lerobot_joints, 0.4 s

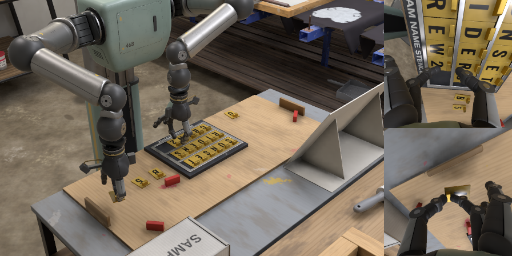R joints 112 53 -127 86 -74 16 -40, 544 -423 86, -5 1 -100, -94 33 5, 3, tips 0 -10 144, 23 79 145, 0 11 146, -23 78 145. L joints 102 1 -110 105 -66 8 14, 399 -70 61, -3 -4 -100, 100 -1 -3, 29, tips 0 24 145, 23 -101 130, 0 -22 146, -23 -102 129. Torso joints 753. Base. Camera 1558 -1018 987, -65 57 -51, 67 74 -3
{"right_j1.pos": 111.6, "right_j2.pos": 53.1, "right_j3.pos": -126.7, "right_j4.pos": 86.2, "right_j5.pos": -73.9, "right_j6.pos": 15.6, "right_j7.pos": -39.8, "right_grip.pos": 2, "right_thumb_x.pos": 0.0, "right_thumb_y.pos": -9.6, "right_thumb_z.pos": 144.1, "right_index_x.pos": 23.0, "right_index_y.pos": 78.8, "right_index_z.pos": 144.8, "right_middle_x.pos": 0.0, "right_middle_y.pos": 10.7, "right_middle_z.pos": 145.9, "right_ring_x.pos": -23.0, "right_ring_y.pos": 78.0, "right_ring_z.pos": 145.0, "left_j1.pos": 102.4, "left_j2.pos": 0.7, "left_j3.pos": -109.6, "left_j4.pos": 105.1, "left_j5.pos": -65.5, "left_j6.pos": 8.0, "left_j7.pos": 13.6, "left_grip.pos": 23, "left_thumb_x.pos": 0.0, "left_thumb_y.pos": 24.4, "left_thumb_z.pos": 144.7, "left_index_x.pos": 23.0, "left_index_y.pos": -101.2, "left_index_z.pos": 130.5, "left_middle_x.pos": 0.0, "left_middle_y.pos": -22.5, "left_middle_z.pos": 146.3, "left_ring_x.pos": -23.0, "left_ring_y.pos": -102.1, "left_ring_z.pos": 129.1, "t1.pos": 753.4, "forward.pos": 0.0, "left.pos": 0.0, "turn_left.pos": 0.0}

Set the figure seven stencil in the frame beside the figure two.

{"right_j1.pos": 112.2, "right_j2.pos": 51.8, "right_j3.pos": -123.3, "right_j4.pos": 104.2, "right_j5.pos": -73.4, "right_j6.pos": 11.3, "right_j7.pos": -26.5, "right_grip.pos": 0, "right_thumb_x.pos": 0.0, "right_thumb_y.pos": 8.5, "right_thumb_z.pos": 134.3, "right_index_x.pos": 23.0, "right_index_y.pos": 79.5, "right_index_z.pos": 144.7, "right_middle_x.pos": 0.0, "right_middle_y.pos": -18.9, "right_middle_z.pos": 129.2, "right_ring_x.pos": -23.0, "right_ring_y.pos": 78.1, "right_ring_z.pos": 144.9, "left_j1.pos": 105.1, "left_j2.pos": 7.4, "left_j3.pos": -108.3, "left_j4.pos": 109.3, "left_j5.pos": -67.3, "left_j6.pos": 9.8, "left_j7.pos": 13.9, "left_grip.pos": 23, "left_thumb_x.pos": 0.0, "left_thumb_y.pos": 24.6, "left_thumb_z.pos": 144.6, "left_index_x.pos": 23.0, "left_index_y.pos": -102.9, "left_index_z.pos": 129.2, "left_middle_x.pos": 0.0, "left_middle_y.pos": -22.6, "left_middle_z.pos": 146.3, "left_ring_x.pos": -23.0, "left_ring_y.pos": -101.9, "left_ring_z.pos": 129.2, "t1.pos": 753.8, "forward.pos": -0.1, "left.pos": 0.0, "turn_left.pos": 0.0}
